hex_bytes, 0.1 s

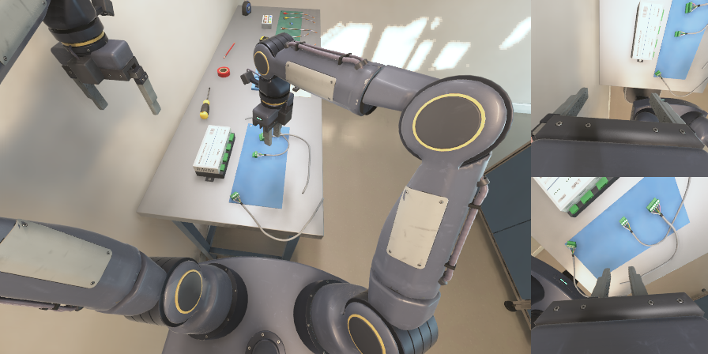R 20 451 428, 0 100 0, 60 0 80, 31. L -290 299 374, 0 100 0, 99 0 -13, 110. Camera 1472, 0 84 54, 100 0 0

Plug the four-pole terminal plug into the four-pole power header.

86482086C80381072CB79800800800800800800000
